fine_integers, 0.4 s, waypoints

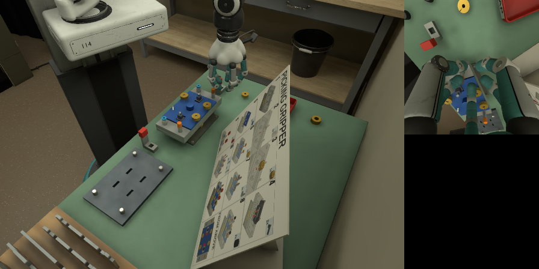R 399 266 118, 0 0 -100, 59 -81 -1, 32, tips 0 -24 146, 23 -7 146, 14 19 147, -14 19 146, -22 -7 147. Base. Camera 938 -186 636, -57 38 -73, 57 82 -2
39950,26589,11847,-29820,-9715,9,3172,0,-2404,14642,2267,-710,14636,1400,1932,14668,-1372,1930,14638,-2236,-733,14668,0,0,0

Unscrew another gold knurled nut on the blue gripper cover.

40580,22729,11965,-31338,-2179,39,3244,0,-2437,14659,2319,-722,14666,1443,1979,14672,-1372,1982,14645,-2270,-702,14678,-24,-41,0
